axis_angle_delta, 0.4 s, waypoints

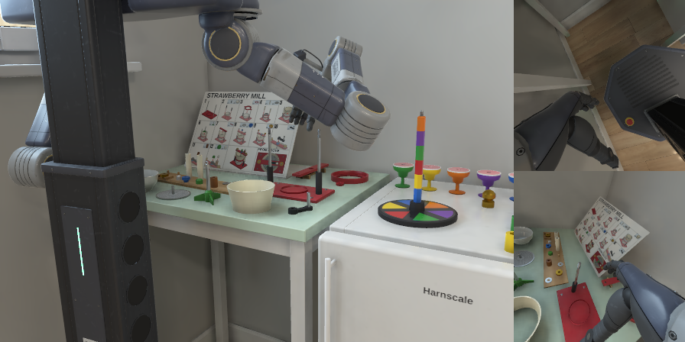R 417 -232 1044, -18 26 -95, 79 61 2, 96, tips 15 -28 114, 21 121 115, 4 121 116, -12 120 114, -28 115 94. L 87 194 578, -67 -6 -74, -74 -6 67, 96, tips 15 12 123, 21 -106 124, 4 -106 125, -13 -107 122, -28 -104 102. Base. Camera -786 -679 1218, 88 43 -23, 43 -90 -3

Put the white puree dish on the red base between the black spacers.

right position: -0.3 14.5 -1.4; rotation: -0.78 -0.63 0.00 5.2; thumb: 0.0 0.4 0.1; index: 0.0 -0.2 0.1; middle: 0.0 -0.2 0.1; ring: 0.0 0.0 0.0; little: 0.0 0.0 0.0
left position: 0.0 0.0 0.0; rotation: -0.66 0.75 0.07 0.1
